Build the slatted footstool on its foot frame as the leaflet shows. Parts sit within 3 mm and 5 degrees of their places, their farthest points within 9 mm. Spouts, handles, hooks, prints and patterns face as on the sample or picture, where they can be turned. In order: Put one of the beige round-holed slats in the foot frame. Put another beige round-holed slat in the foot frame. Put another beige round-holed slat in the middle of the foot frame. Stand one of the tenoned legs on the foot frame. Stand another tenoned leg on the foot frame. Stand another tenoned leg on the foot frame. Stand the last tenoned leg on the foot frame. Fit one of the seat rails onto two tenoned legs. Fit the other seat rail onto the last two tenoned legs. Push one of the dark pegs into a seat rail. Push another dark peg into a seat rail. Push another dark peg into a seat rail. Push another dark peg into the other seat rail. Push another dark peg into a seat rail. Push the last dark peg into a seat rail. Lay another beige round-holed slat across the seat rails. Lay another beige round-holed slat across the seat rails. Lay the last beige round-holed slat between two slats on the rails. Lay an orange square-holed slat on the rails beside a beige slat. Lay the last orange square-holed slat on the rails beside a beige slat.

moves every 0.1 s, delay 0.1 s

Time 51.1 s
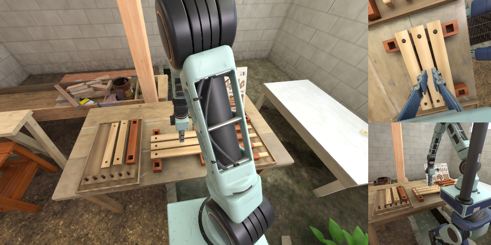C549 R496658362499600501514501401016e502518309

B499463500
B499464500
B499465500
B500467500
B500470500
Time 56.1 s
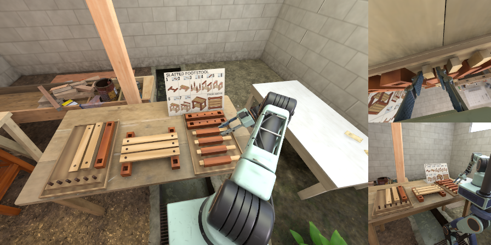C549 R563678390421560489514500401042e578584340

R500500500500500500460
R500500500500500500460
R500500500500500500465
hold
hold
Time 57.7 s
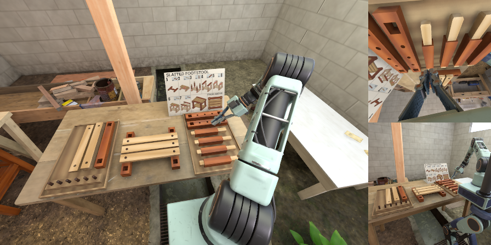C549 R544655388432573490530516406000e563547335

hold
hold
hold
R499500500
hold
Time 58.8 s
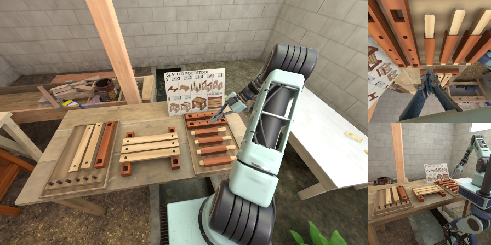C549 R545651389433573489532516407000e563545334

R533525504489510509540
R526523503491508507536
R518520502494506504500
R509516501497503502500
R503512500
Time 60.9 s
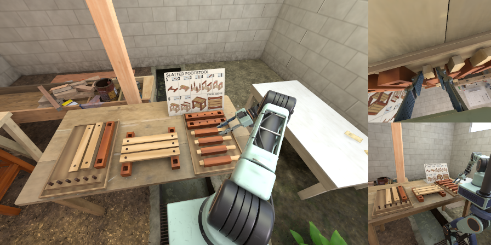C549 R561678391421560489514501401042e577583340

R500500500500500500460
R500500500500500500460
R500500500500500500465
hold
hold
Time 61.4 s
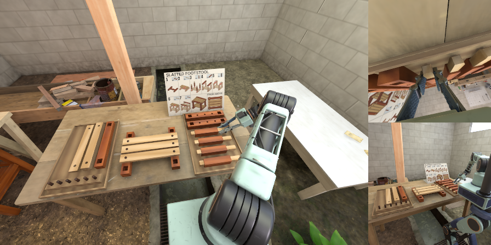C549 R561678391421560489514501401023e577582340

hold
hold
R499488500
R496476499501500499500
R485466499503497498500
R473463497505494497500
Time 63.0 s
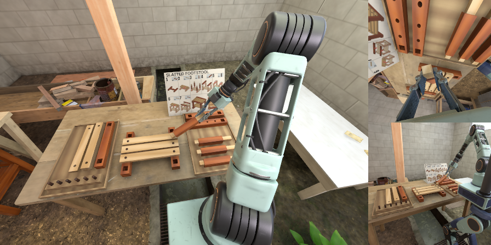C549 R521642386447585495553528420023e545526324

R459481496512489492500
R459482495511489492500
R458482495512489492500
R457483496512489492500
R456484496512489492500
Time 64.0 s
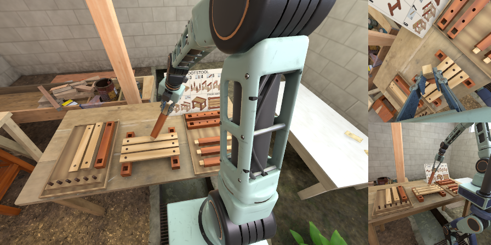C549 R474624382476595522588531465023e519509299

R455490496512489492500
R455491496513489491500
R455493496513489491500
R455494496512489492500
R454495496512489492500
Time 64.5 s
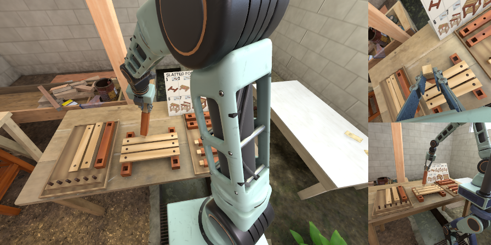C549 R450619380486590541598519490023e505509293

R454497495512490492500
R452500495512490492500
R451504495511491493500
R460508496507494496500
R471511496504497498500
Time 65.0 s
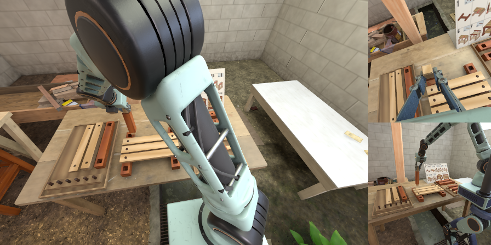C549 R424619377491582557599504511023e487515289

R487511499
R496510500500499500500
R500506500
hold
hold
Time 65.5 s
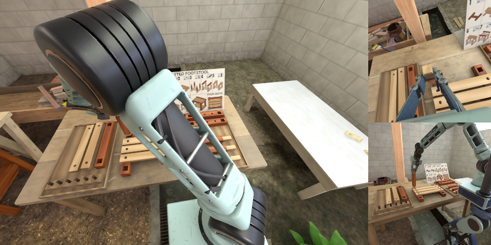C549 R415624377490580559599501514023e480520289

hold
R501499500
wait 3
R500503500
R500505500
R500506500500500499500
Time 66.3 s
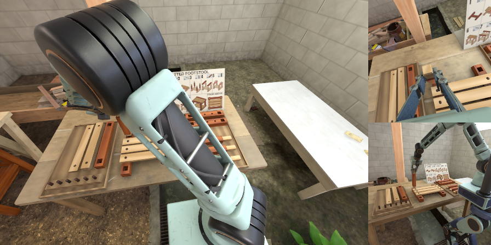C549 R416624377490580559599501514023e480520289

R500505500
R500506500
R501507500
R501511500
R501515500
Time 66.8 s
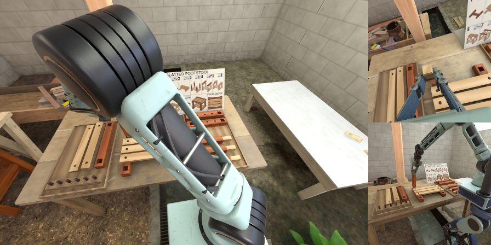C549 R415627377491580560599501514023e478521290

R501513500500500499500
R501512500
hold
hold
R501518500
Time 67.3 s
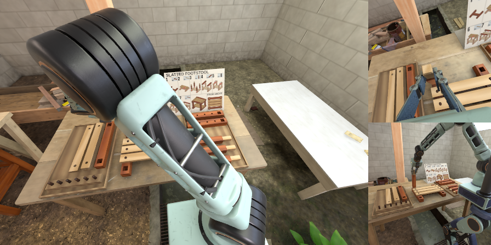C549 R415628377490579561599501514023e477522289

R502523499
R502526498
R502526498
R502525499
R502523499
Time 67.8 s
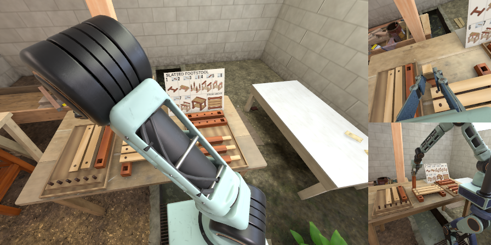C548 R415632377490578561599501515023e474524289

R503521499
hold
hold
R502511500
R501503501497500499517
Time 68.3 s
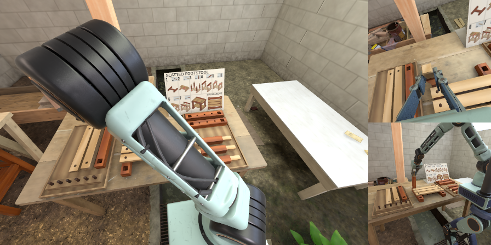C548 R415633377490578562599501515023e473524288

R501501501497500499500
R501501501
hold
R500499499
R502492492
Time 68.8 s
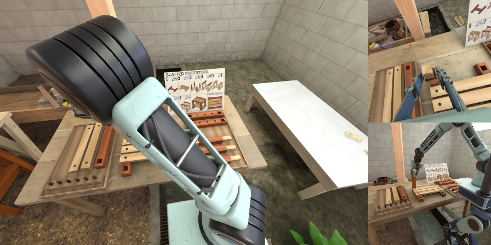C549 R416633376491580560599501515040e475523289

R504486485
R505481480
R508482480
R521489484498502501500
R536497488495505503500
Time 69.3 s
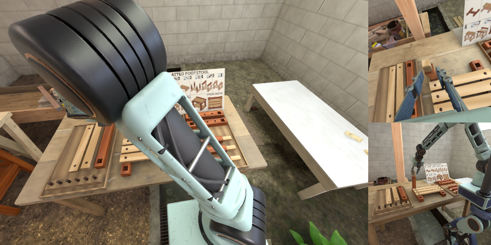C549 R418625369490580560599501515040e481518284

R546503492491508506500
R547507493488510508500
R546510495487511509500
R547511496487511509500
R546511496487511509500
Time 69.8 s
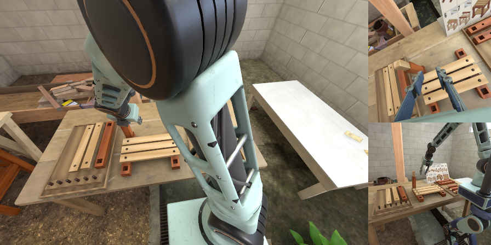C549 R441627364488587548599514499040e498509284

R545512495487511509500
R545512495487511509500
R544512495487511509500
R545513495486512509500
R545513495486511509500
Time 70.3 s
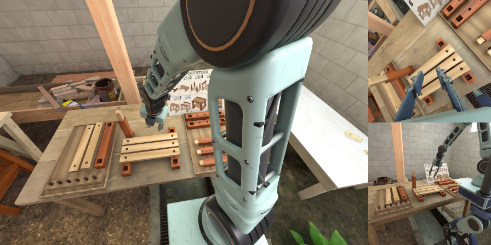C549 R466633361480593529593528474040e514506289

R545512494487511509500
R545512494487511509500
R543512495487511509500
R544513494487511509500
R544513493488511509500
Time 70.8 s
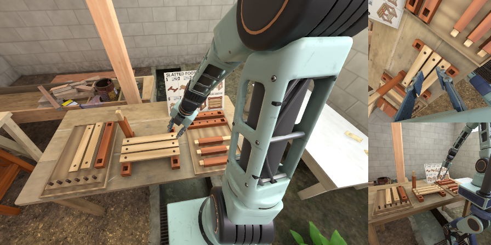C549 R490640358468594512579533448040e528507295

R545513493487511509500
R543512493487511509500
R542513493488511508500e530514520
R543513492488511508500
R544513492487511509500
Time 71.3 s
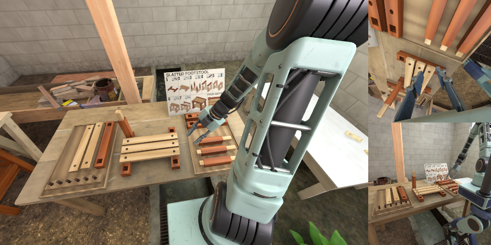C549 R514647354452588499560531426040e542513306

R544513491487511509500
R543513491487511509500
R542513491487511508500
R543514491487511508500
R543513490488511509500
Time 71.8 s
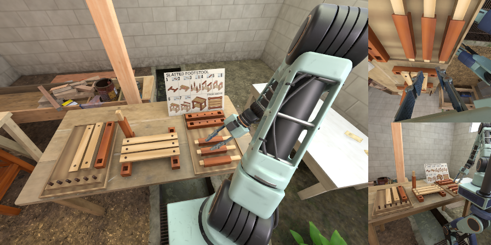C549 R538654349436577490538520410040e560525316

R543513489488511509500
R544514489488510508500
R544515489490509507500
R538515490493506504500
R528513492497503502500
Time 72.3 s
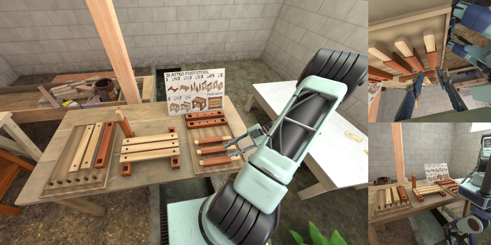C549 R562661343423562489517503401040e580544321

R515511496
R506510498
R500506500
hold
hold
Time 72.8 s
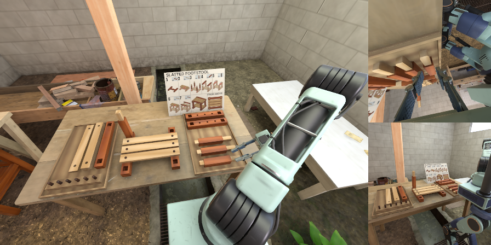C549 R570667340421560489514501401040e585551321

hold
R500500500
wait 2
R501506500499500500500
R501512500
R501515500
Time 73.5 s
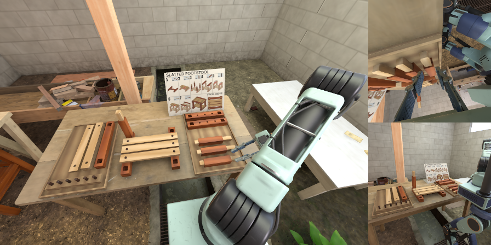C549 R570669341421560489514500401040e586552322

R500516500
R500517500
R500516500
R500510500
R500505500
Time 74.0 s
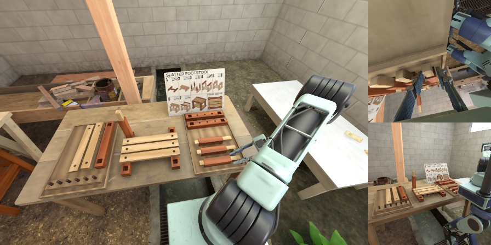C549 R570677340421560489514500401040e588559324

hold
hold
R500500500500499500460
hold
hold
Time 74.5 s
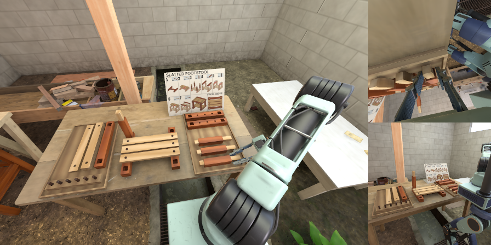C549 R570678341421560488515500401036e588560324

hold
hold
hold
hold
hold
R498491500
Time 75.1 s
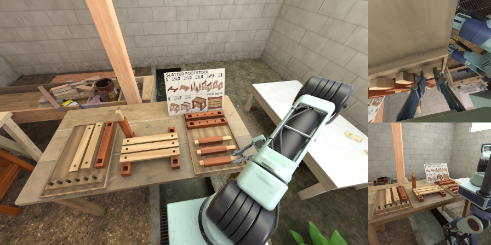C549 R570678341421560488515500401023e588560324

R494481499
R481476498
R467474496
R456474495499500500500
R451475495500500499500
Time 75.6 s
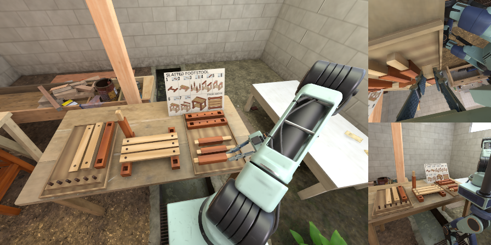C549 R560667339422561488515500401023e583549323

R449476496501500495500
R450477495501500490500
R450478494501499485500
R451479494502499483500
R450480494503499483500
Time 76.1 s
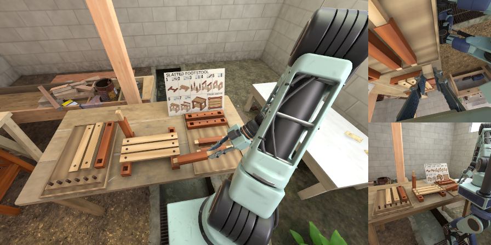C549 R532655337436576490515499401023e560525315

R451481494503500483500
R450480495502500483500
R451481494502499483500
R453482495502500483500
R453482495502500484500
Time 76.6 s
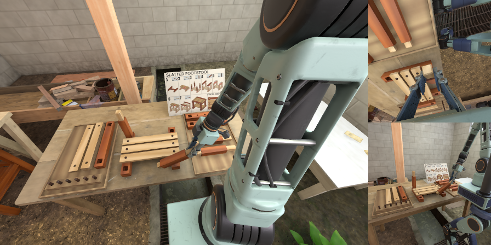C549 R505645334467594495515500401023e531506292

R452483495502500484500
R452483496502501484500
R451483495502501483500
R450483495502501483500
R450484496503501483500
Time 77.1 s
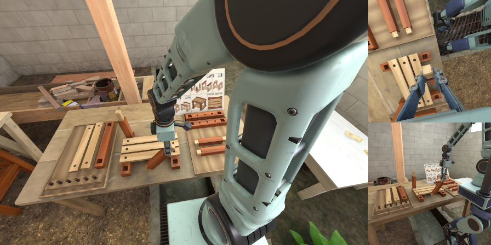C549 R478635331500600499515499401023e519504282

R449484496503500482500
R449484496503500482500
R449484495504500483500
R448485495504500483500
R448486495503500482500
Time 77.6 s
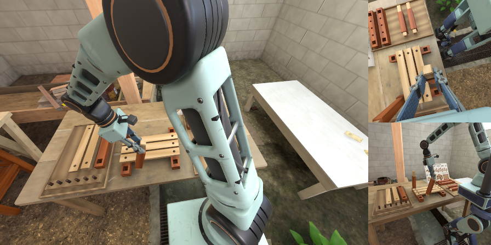C549 R450626329534594505515500401023e496512292

R448488496503500483500
R448490495503500485500e442551507
R456494495502500490500
R468501497501500495500
R483505499
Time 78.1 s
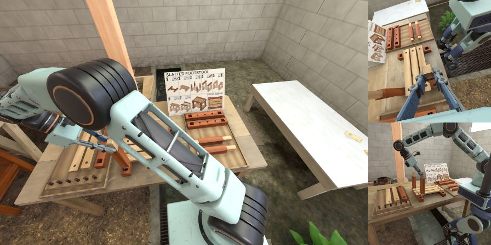C549 R424621326558581508514500401023e465536297

R494509500
R500507501
hold
hold
hold
R500500500500500499500
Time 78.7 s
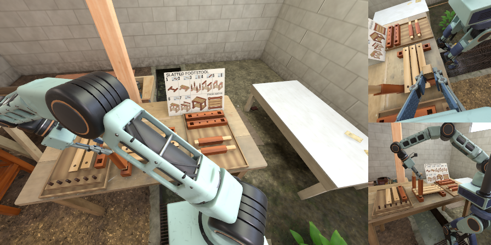C549 R421624326558581508514500401023e460542296

hold
R500500500
hold
hold
R500501500499500500500
R500503500
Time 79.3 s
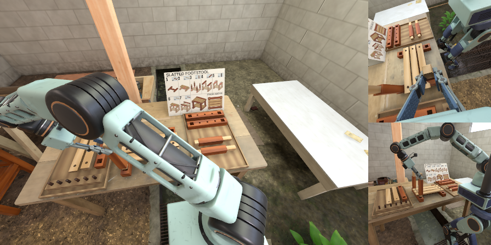C549 R421624326559580508514500401023e460542296

R500505500499500500500
R500506500
R500506500
R500506500
R500509500
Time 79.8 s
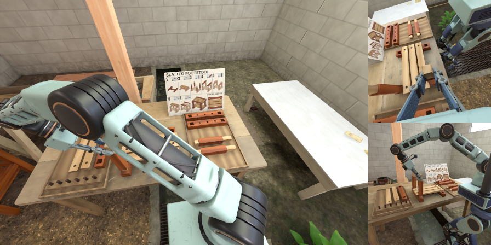C549 R421627326559580507514499401023e459544297

R500513500
R500512500
R500511500
hold
hold
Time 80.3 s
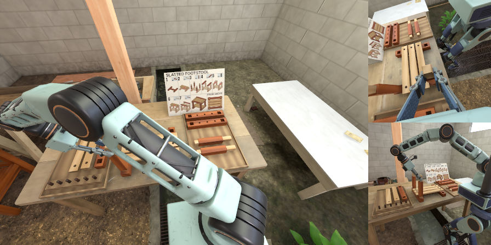C549 R420629326559580508514499401023e458545297

R501514500
R501518500
R501520500
R501520500
R502518500
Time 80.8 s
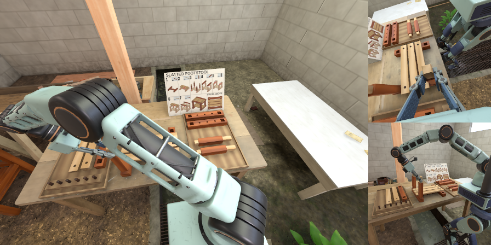C549 R420632326559580508514499401023e458546298

R502517499
hold
hold
R500508500
R500502500499501501516
R500500500
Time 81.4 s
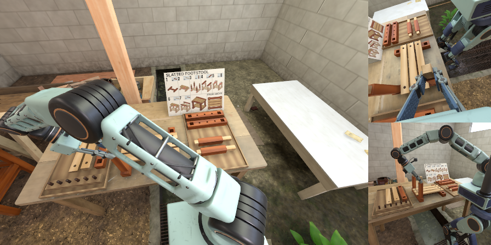C549 R420633326560580508514500401023e457546297

R500500500499500501500
hold
R499499500
R492493499
R484485498
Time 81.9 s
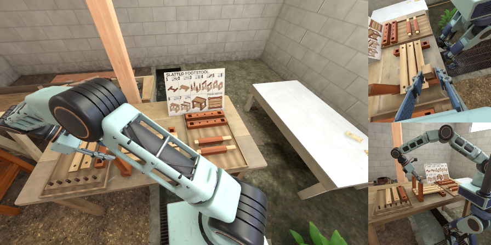C549 R421633326559581507514499401039e458546297

R479481498
R480478500
R491476510500500502500
R505474521499500504500
R522476530499500508500e530464516
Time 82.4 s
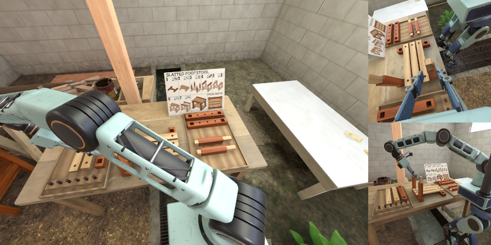C549 R413622327558581507514499401039e455551296

R533482534498500511500e546451518
R542487535498500513500e555448514
R543492531498500514500
R545496528498500514500
R547498527498500515500
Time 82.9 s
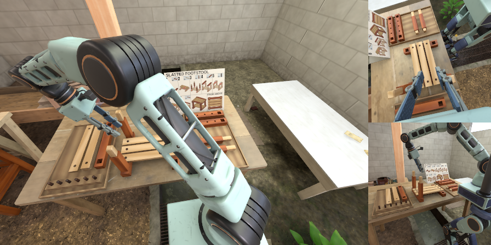C549 R430613344540592505514499401039e478527303

R549501526497500515500
R550504524497500515500
R550506522498500514500
R551507521498501514500
R549509518498501514500
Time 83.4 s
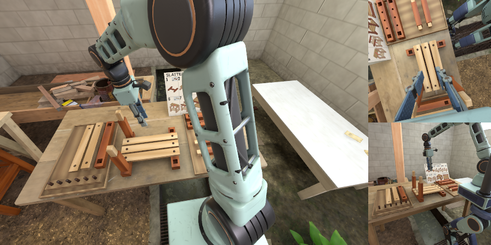C549 R457614358513599501515499401039e506512300

R551511518498500514500
R550512516498500514500
R550514515498500514500
R552516513498500515500
R550516512498500514500
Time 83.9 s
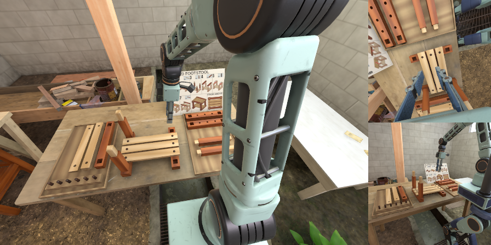C549 R485620367486599497514499401039e522508298

R551518511498500514500e531508517
R550520510498499514500e535512521
R551521508498499515500
R549521507498500514500
R550523506499500514500
